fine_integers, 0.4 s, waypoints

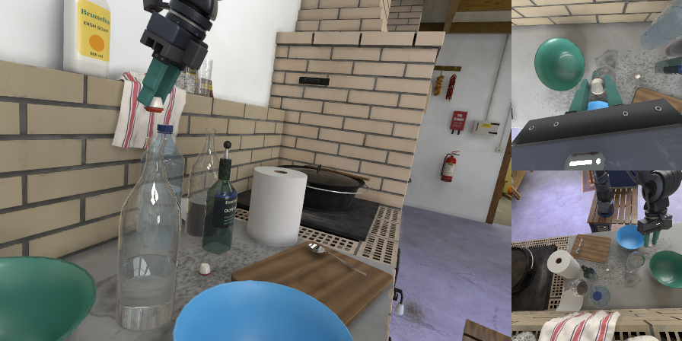R 802 238 415, 36 18 -92, 43 -90 -1, 28. Camera 340 534 412, 60 -78 -18, -77 -62 12
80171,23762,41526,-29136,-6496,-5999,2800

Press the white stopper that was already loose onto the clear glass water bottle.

80316,23832,41454,-29123,-6486,-6023,0
